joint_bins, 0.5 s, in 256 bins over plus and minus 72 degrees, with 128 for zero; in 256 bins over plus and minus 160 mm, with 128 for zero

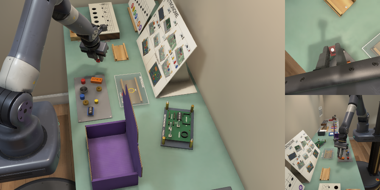R joints -55 53 88 9 17 -15, 364 460 83, 18 35 -92, 88 -48 -1, 17. Torso joints 566. Base. Camera 290 -728 1054, 16 68 -71, 98 -21 3

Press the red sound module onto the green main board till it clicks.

148 125 126 113 132 153 0 128 128 128 128
